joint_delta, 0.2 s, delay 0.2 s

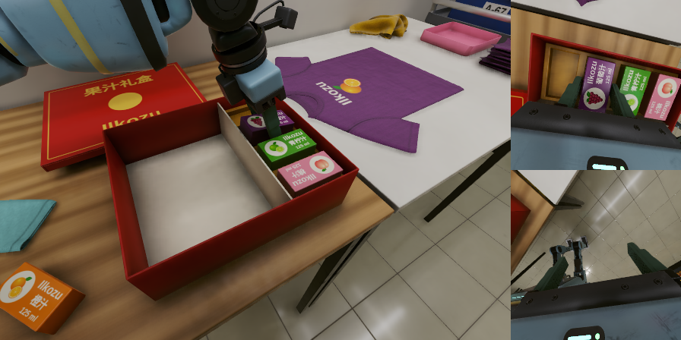R joints 37 121 32 117 -46 103 -140, 335 -356 241, 0 0 -100, 0 -100 0, 110. L joints 137 19 -89 88 99 -78 11, 562 4 84, 15 -26 -95, -86 -51 0, 52. Torso joints 301. Base. Head 3 49. Camera 225 4 338, 66 3 -75, 5 -100 0

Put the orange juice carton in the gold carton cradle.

R499501500500500499500500 L534491512474533473489500 B500500500
